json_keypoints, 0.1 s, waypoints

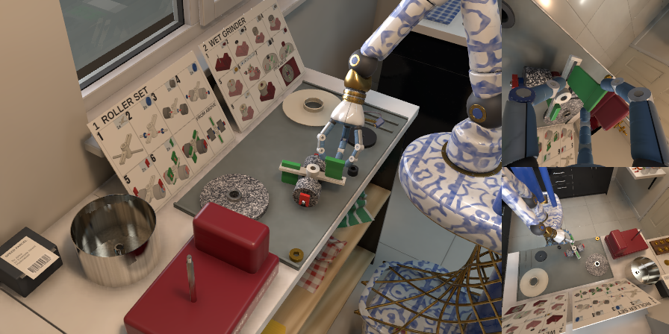R 355 224 999, -9 58 -81, -17 79 59, 59, tips 0 -42 147, 31 17 147, -31 17 148. Base. Camera -32 1269 1961, 39 -63 -67, -84 -54 1
{"arm": {"points": [366.0, 153.8, 1096.3, 362.0, 192.2, 976.0, 348.5, 255.0, 1022.6], "thumb": [0.0, -41.9, 146.9], "index": [31.0, 17.2, 147.4], "middle": [-31.2, 17.3, 147.7]}, "base": [0.0, 0.0, 0.000]}

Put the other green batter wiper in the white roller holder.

{"arm": {"points": [366.4, 154.5, 1098.5, 360.8, 198.0, 982.3, 349.9, 249.0, 1019.7], "thumb": [0.0, -41.7, 146.8], "index": [9.4, 14.1, 141.4], "middle": [-11.0, 13.6, 141.8]}, "base": [0.0, -0.5, 0.000]}
